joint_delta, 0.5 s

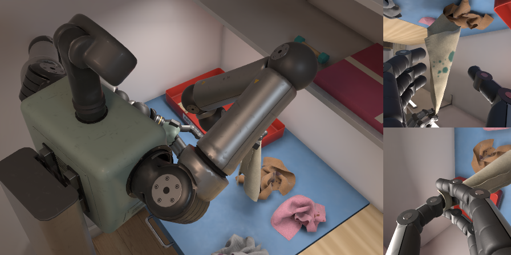R joints 124 11 -123 138 -84 -31 49, 510 -134 389, 75 -14 -65, -64 12 -76, 0, tips 0 -4 144, 23 -6 144, 0 10 150, -23 -6 143. L joints 55 61 -104 121 5 -7 -37, 453 54 208, 42 -78 -46, 88 47 0, 60, tips 0 40 145, 23 -38 146, 0 -38 147, -23 -38 147. Torso joints 891. Base. Camera -284 -606 1349, 50 47 -73, 69 -73 1

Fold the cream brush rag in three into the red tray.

R503494499498500506508501t500513494i500498499m500483493r500500500 L497499500501503496499501t500500500i500500500m500500499r500500500 B500500500
